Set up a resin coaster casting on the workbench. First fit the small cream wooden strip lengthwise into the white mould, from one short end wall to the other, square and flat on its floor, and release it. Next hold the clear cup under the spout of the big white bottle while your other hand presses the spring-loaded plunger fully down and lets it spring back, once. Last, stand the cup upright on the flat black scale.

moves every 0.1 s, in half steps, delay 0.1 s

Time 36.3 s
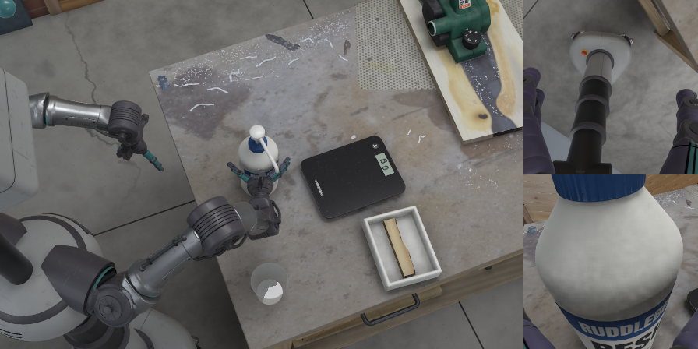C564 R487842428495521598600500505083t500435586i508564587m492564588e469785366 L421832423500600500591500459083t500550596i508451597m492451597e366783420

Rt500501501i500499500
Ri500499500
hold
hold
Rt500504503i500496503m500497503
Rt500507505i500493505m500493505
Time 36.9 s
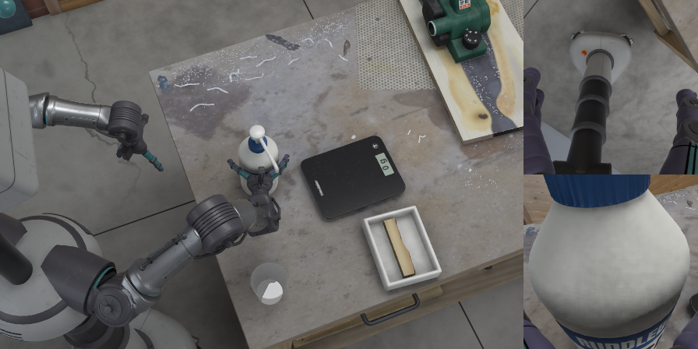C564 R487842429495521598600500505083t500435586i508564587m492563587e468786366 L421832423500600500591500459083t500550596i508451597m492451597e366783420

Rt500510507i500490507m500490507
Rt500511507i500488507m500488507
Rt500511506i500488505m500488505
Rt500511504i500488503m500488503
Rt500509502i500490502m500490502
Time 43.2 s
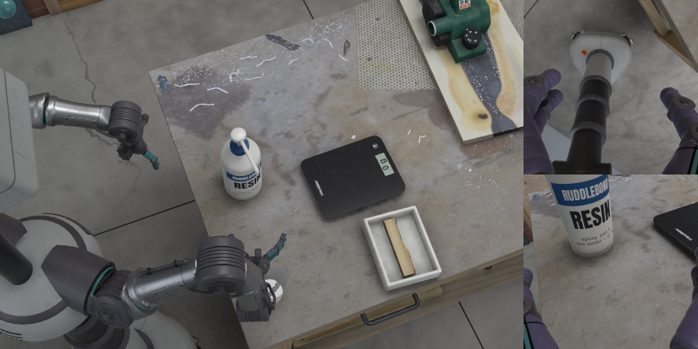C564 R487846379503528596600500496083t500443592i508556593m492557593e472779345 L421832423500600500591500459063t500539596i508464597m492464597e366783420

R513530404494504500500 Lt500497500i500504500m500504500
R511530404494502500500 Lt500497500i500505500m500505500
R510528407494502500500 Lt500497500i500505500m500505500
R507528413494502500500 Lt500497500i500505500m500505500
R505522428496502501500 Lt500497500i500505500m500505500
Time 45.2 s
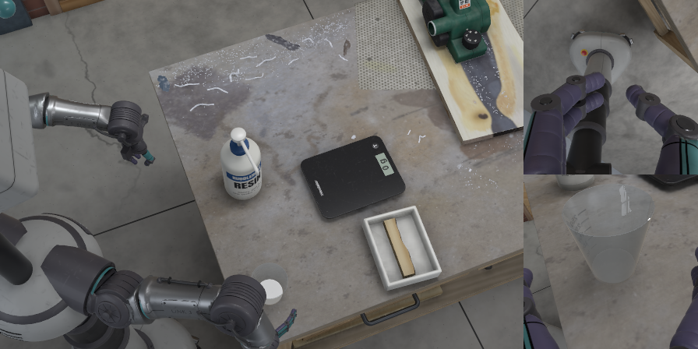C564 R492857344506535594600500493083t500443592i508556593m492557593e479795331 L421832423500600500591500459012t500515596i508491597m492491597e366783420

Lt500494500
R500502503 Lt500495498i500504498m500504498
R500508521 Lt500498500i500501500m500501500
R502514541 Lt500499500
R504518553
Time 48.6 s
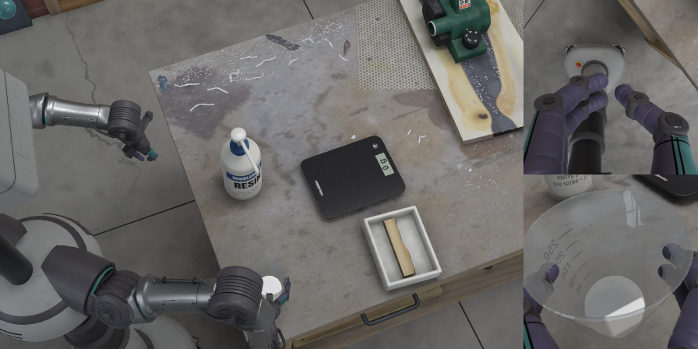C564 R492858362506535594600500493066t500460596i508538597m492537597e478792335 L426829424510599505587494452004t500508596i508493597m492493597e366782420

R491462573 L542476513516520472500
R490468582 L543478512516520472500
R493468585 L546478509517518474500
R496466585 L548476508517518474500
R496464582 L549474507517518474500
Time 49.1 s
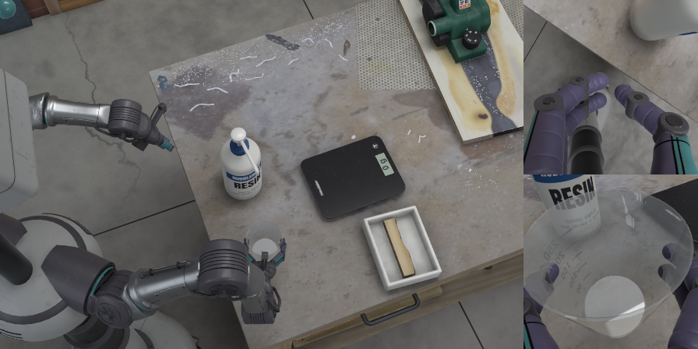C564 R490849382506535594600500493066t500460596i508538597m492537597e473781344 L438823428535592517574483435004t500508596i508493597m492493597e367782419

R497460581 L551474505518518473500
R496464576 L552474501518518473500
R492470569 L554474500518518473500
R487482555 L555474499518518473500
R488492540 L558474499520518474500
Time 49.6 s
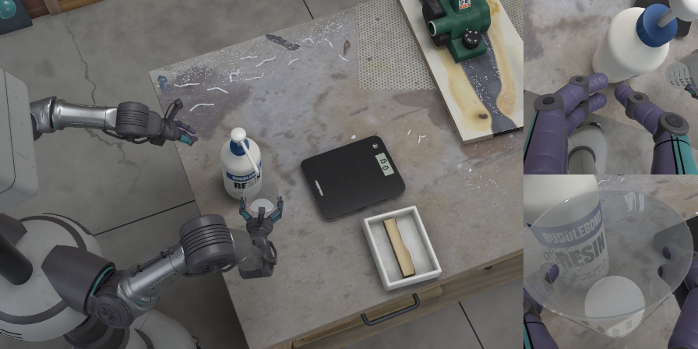C564 R488840402506535594600500493066t500459596i508538597m492536597e466774353 L453816429560577523557479421004t500508596i508493597m492493597e371783417

R490498522 L560474497520516474500
L561472496520516474500
L560472495520518474500
L560472495518516475500
L553476496515514478500
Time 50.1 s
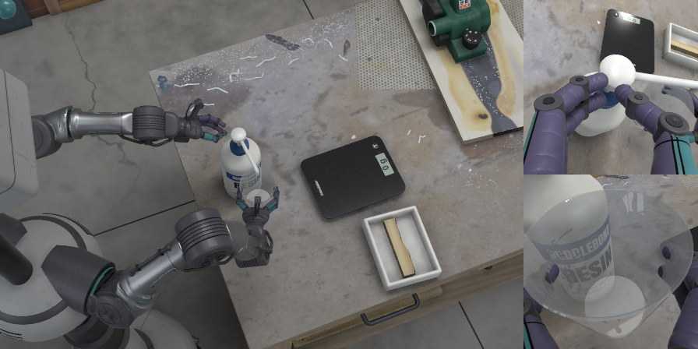C564 R487840407506535594600500493066t500459596i508538597m492536597e465774355 L469808429579556524539484409004t500508596i508493597m492493597e379788413

L541480495514512482500
L523490498509506489500
R500498500
hold
hold
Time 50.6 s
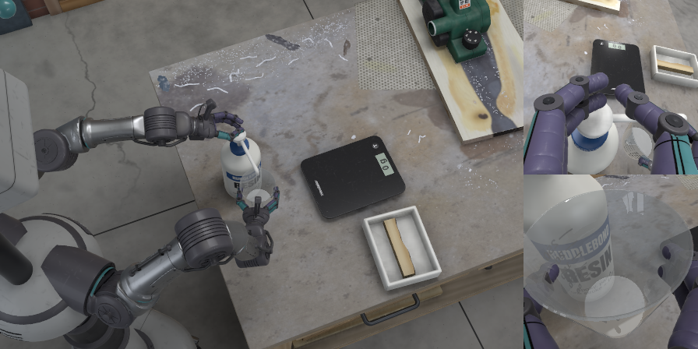C564 R487839407506535594600500493066t500459596i508538597m492536597e465774355 L477805428586545523531488406004t500508596i508493597m492493597e385794409

L499510499
L499524499
L500530500
L499532501
L499530499
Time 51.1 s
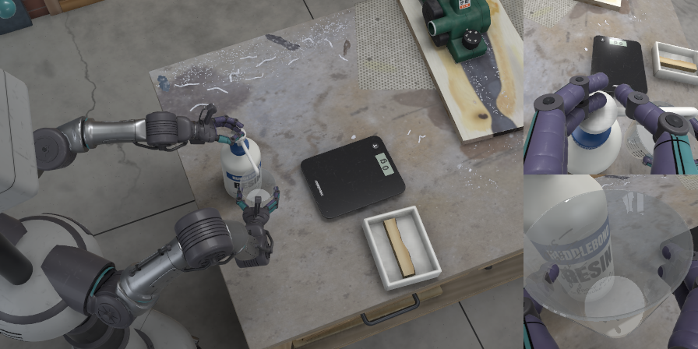C564 R487839407506535594600500493066t500459596i508538597m492536597e465774355 L477810428586545523532488406004t500508596i508493597m492493597e385795410

L499528499
L499528499
L500524500
L499520499m500499501
L500518497
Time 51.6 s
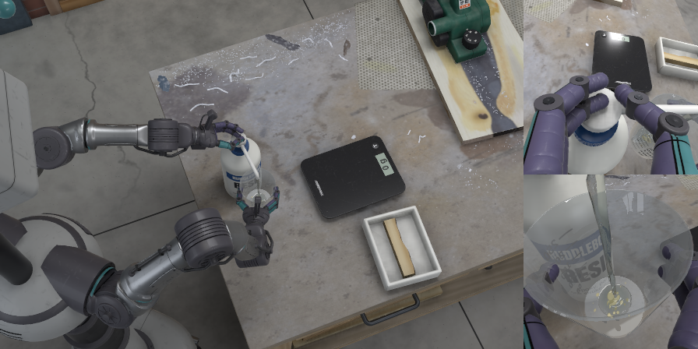C564 R487839407506535594600500493066t500459596i508538597m492536597e465774355 L476816428586544523532488406003t500508596i508493597m492494596e384796412

Lm500497502
hold
hold
Lm500496502
hold
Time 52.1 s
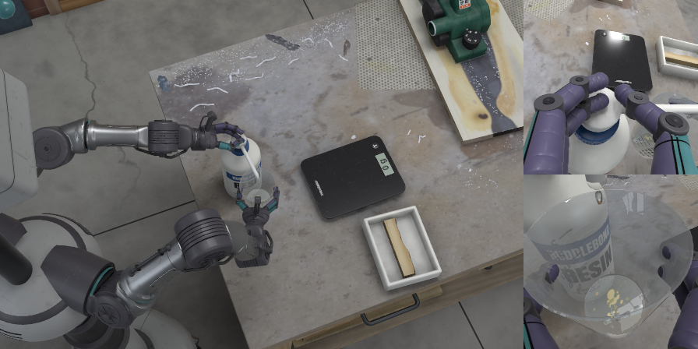C564 R487839407506535594600500493066t500459596i508538597m492536597e465774355 L476817428587544523532488406003t500508596i508493597m492494596e384796412

hold
Lm500495502
hold
hold
L500512497m500494502
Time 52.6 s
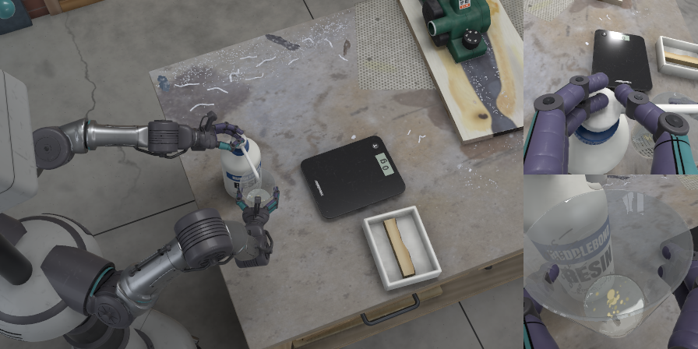C564 R487839406506535594600500493066t500459596i508538597m492536597e465774355 L476817428587544523532488406003t500508596i508493597m492494596e384796412

L500516497
Lm500494503
L500514497
Lm500493503
hold
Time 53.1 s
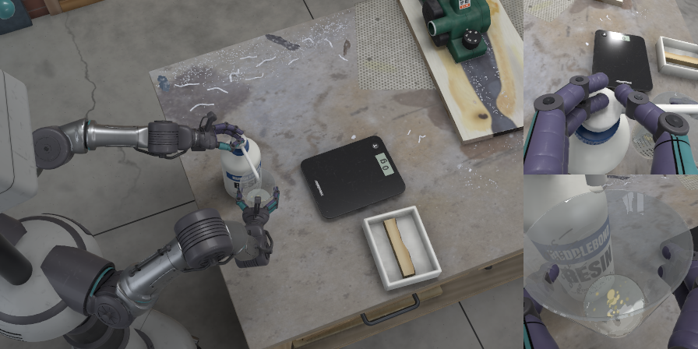C564 R487839406506535594600500493066t500459596i508538597m492536597e465774355 L476817428587544523532488406003t500508596i508493597m492494596e384796412

Lm500492503
hold
Lm500491503
hold
L500510497
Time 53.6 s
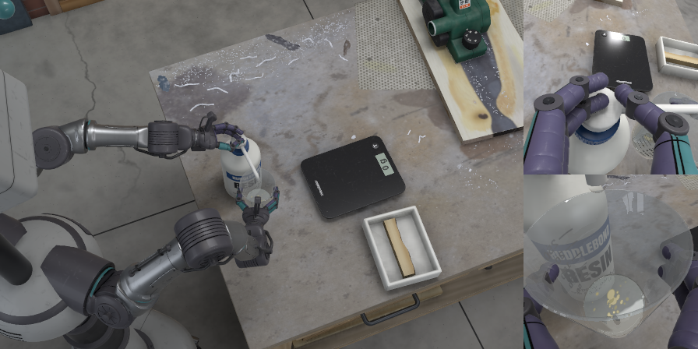C564 R487839406506535594600500493066t500459596i508538597m492536597e465774355 L476817428587544523532488406003t500508596i508493597m492494596e384796412

L500496497m500490504
L501482499
L500472500
L500468500
L500464500
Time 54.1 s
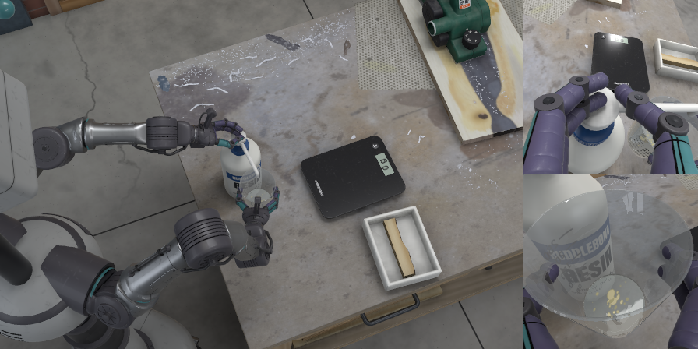C564 R487839406506535594600500493066t500459596i508538597m492536597e465774355 L476812428586545523532488406004t500508596i508493597m492492597e384795411

L500460500
L500460500m500500499
L499468499m500506498e506506495
L499484499m500507497e504510502
hold
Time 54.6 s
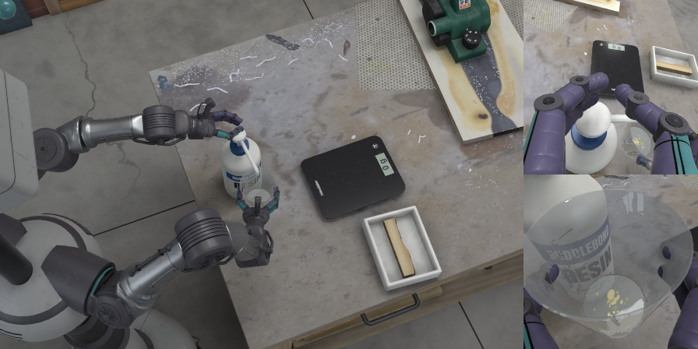C564 R487839407506535594600500493066t500459596i508538597m492536597e465774355 L476803428586545523532488406006t500508596i508493597m492489598e385794409

hold
hold
hold
hold
hold
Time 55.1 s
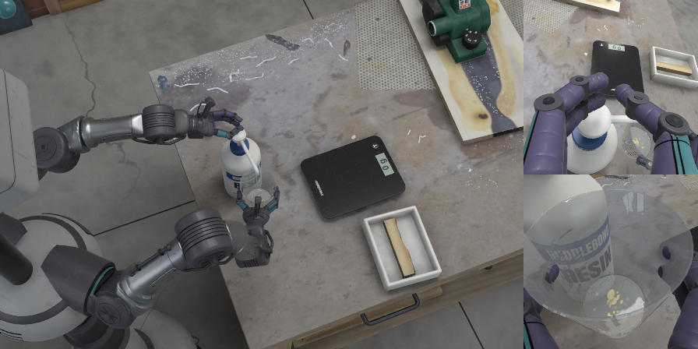C564 R487839407506535594600500493066t500459596i508538597m492536597e465774355 L476803428586545523532488406004t500508596i508493597m492492597e386795409

hold
hold
Rt500515501m500486501
R503500500501502501500 L494494505t500503500i500497500m500498500
R515504502500506500500 L479484516t500506500i500494500m500494500
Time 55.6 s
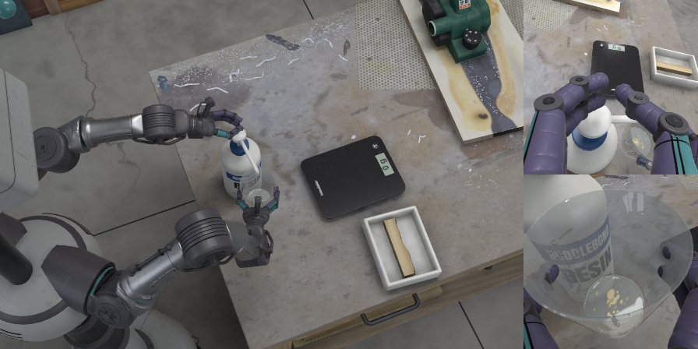C564 R487839407506535594600500493066t500459596i508538597m492536597e465774355 L476803428586545523532488406004t500508596i508493597m492492597e386795409

R529506509500508500500 L464476529t500509500i500490500m500491500
R541510519500512500500 L454472539t500511500i500489500m500489500
R551514527500514500500 L451470539t500512500i500488500m500488500
R559516533500518500500 L459474532t500512500i500488500m500487500
R565516536500520500500 L472482523t500512500i500487500m500487500
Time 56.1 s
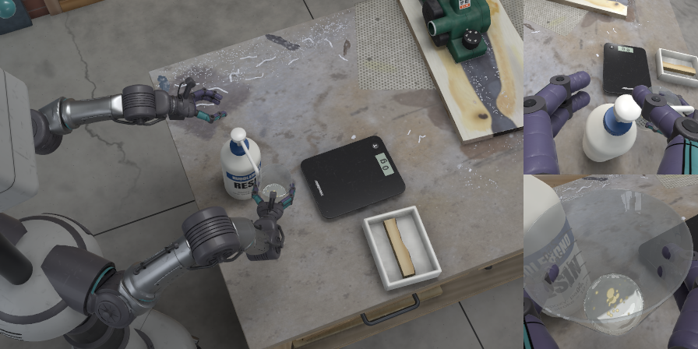C564 R497842411516535593599500483066t500459596i508538597m492536597e467778357 L466796436586545523532488406030t500522596i508480597m492480597e377791417

R567518539500522500500 L487490512t500512500i500487500m500487500
R570518539500524500500 Lt500512500i500487500m500488500
R572518538500526500500 Lt500512500i500488500m500488500
R572518535500528500500 L499500499t500512500i500488500m500488500
R570520533501532499500 Lt500511500i500488500m500488500
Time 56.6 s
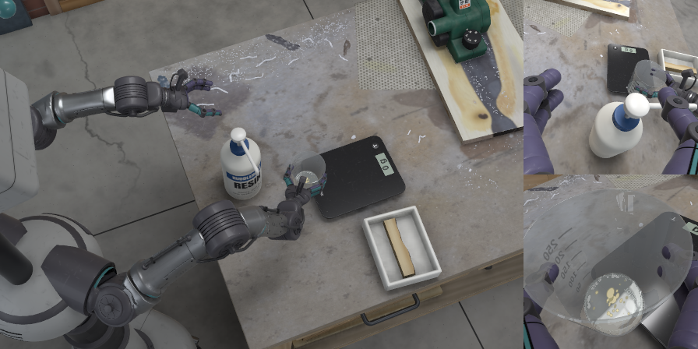C564 R516847422535535587593500462066t500459596i508538597m492536597e471788365 L463795439586545523532488406066t500539597i508462597m492462597e373790420

R571520531501534499500 Lt500509499m500491499
R567522523500534500500
R559522517500532500500
R546526512499526499500 Lt500501500m500499500
R531528507500518500500
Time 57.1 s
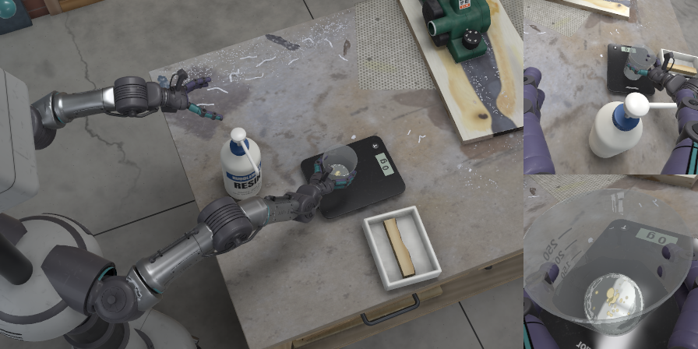C564 R534853429559535573577500437066t500459596i508538597m492536597e471803373 L463795439586545523532488406083t500550596i508451597m492451596e373790420

R514526504500510500500
R503520500
R499510499
hold
R500500500
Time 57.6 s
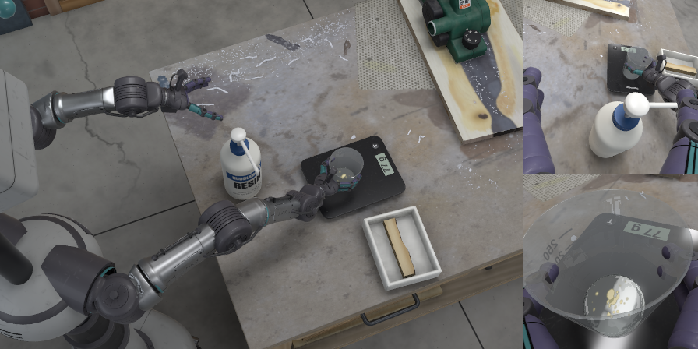C564 R537859429564535569573500432066t500459596i508538597m492536597e471812375 L463795439586545523532488406083t500550596i508451597m492450597e373790420

hold
hold
hold
hold
hold
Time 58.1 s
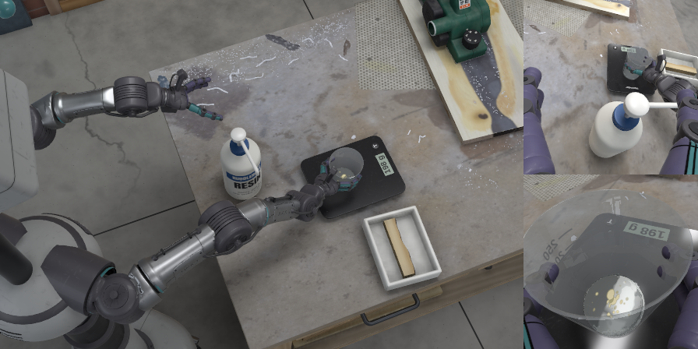C564 R537859429564535569573500432066t500459596i508538597m492536597e471813375 L463795439586545523532488406083t500550596i508451597m492450597e373790420

hold
hold
Rt500508501i500492501m500493500
Rt500501500i500499500m500499500
Rt500499500i500501500m500501500
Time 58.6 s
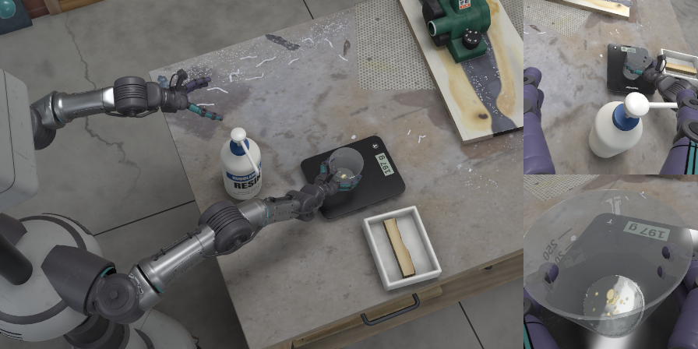C564 R537859429564535569573500432067t500459596i508538597m492537597e471813375 L463795439586545523532488406083t500550596i508451597m492450597e373790420

hold
Rt500500501i500501500m500501500
Rt500500501
Rt500497500i500504500m500504500
Rt500493499i500509500m500508500
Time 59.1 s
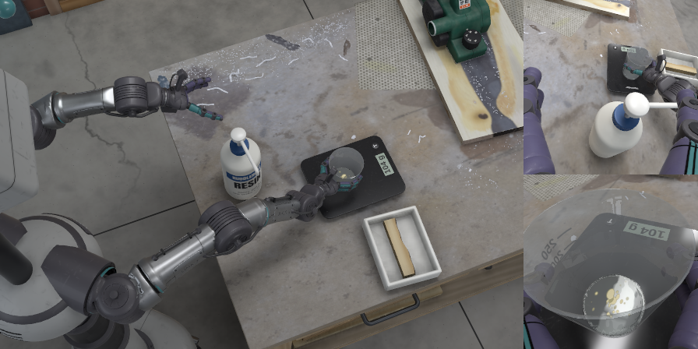C564 R537859429564535569573500432072t500456596i508540597m492539597e471813375 L463795439586545523532488406083t500550596i508451597m492450597e373790420

Ri500508500m500508500
Rt500497500i500504500m500506500
hold
Rm500501500
hold
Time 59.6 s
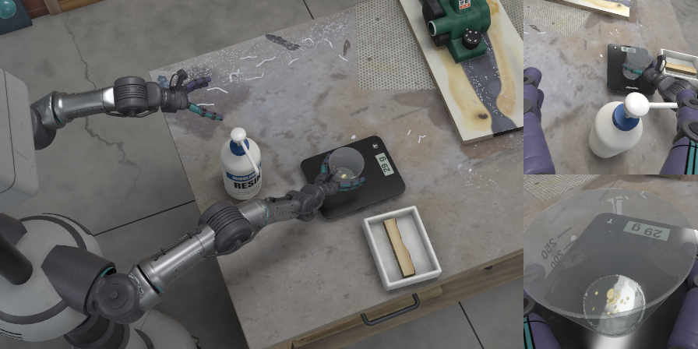C564 R537859429564535569573500432083t500450596i508548597m492548597e471813375 L463795439586545523532488406083t500550596i508451597m492450597e373790420

hold
R486490488
R473478473
R464468463
R457464455
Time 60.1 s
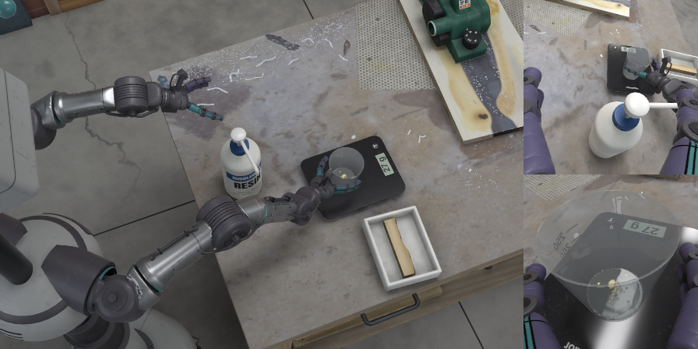C564 R533856426564535569573500432083t500451596i508548597m492548597e470806375 L463795439586545523532488406083t500550596i508451597m492450597e373790420

R453456451e482418486
R453450448e478420482
R460444455
R471442467
R479446476
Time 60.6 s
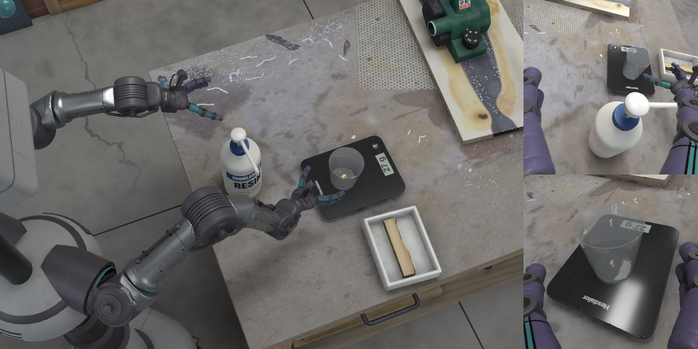C564 R522843413564534569573500432083t500451596i508548597m492548597e466785370 L463795439586545523532488406083t500550596i508451597m492450597e373790420

R485456484
R492474491
hold
hold
hold
